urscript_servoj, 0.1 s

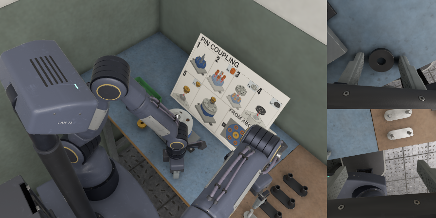R joints -10 -2 5 98 -19 89 17, 351 -231 276, 0 0 -100, 0 -100 0, 110. L joints -57 39 -25 121 -2 34 5, 320 18 14, 0 0 -100, -53 -85 0, 54. Torso joints 487. Base. Camera -32 -420 1133, 34 49 -80, 82 -57 0
servoj([-0.1766, -0.0269, 0.0904, 1.7113, -0.3344, 1.5549, 0.2889]) # right
rq_move(0) # right
servoj([-0.9866, 0.6844, -0.4309, 2.1133, -0.0310, 0.5957, 0.0877]) # left
rq_move(129) # left
set_torso([0.487])
set_base([0.000, 0.000, 0.0000])

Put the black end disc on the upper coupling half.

servoj([-0.1764, -0.0259, 0.0902, 1.7104, -0.3345, 1.5549, 0.2886]) # right
servoj([-0.9860, 0.6851, -0.4307, 2.1116, -0.0310, 0.5977, 0.0873]) # left
rq_move(194) # left
set_base([0.000, 0.000, -0.0004])
